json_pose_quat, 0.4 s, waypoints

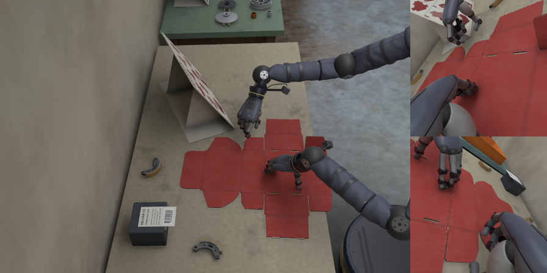R 663 -152 37, 4 10 -99, 41 91 11, 30, tips 17 16 107, 16 78 108, 6 43 74, -10 40 66, -21 39 60. L 547 50 15, 3 -2 -100, -71 71 -3, 96, tips 17 12 123, 21 -106 124, 4 -106 125, -13 -107 122, -28 -104 102. Base. Camera 666 1131 1251, 10 -72 -69, -100 -7 -7
{"right": {"position": [0.663, -0.152, 0.037], "rotation": [0.009, 0.209, 0.976, 0.053], "gripper": 0.030, "thumb": [0.017, 0.016, 0.107], "index": [0.016, 0.078, 0.108], "middle": [0.006, 0.043, 0.074], "ring": [-0.010, 0.040, 0.066], "little": [-0.021, 0.039, 0.060]}, "left": {"position": [0.547, 0.050, 0.015], "rotation": [0.011, -0.383, 0.924, -0.013], "gripper": 0.096, "thumb": [0.017, 0.012, 0.123], "index": [0.021, -0.106, 0.124], "middle": [0.004, -0.106, 0.125], "ring": [-0.013, -0.107, 0.122], "little": [-0.028, -0.104, 0.102]}, "base": [0.000, 0.000, 0.000]}

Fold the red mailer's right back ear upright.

{"right": {"position": [0.670, -0.154, 0.022], "rotation": [0.012, 0.211, 0.976, 0.051], "gripper": 0.029, "index": [0.016, 0.078, 0.107], "middle": [0.006, 0.043, 0.075], "little": [-0.021, 0.039, 0.059]}, "left": {"position": [0.543, 0.052, 0.002], "rotation": [-0.001, -0.390, 0.921, 0.001], "gripper": 0.089, "thumb": [0.017, 0.003, 0.125], "middle": [0.004, -0.092, 0.127]}}
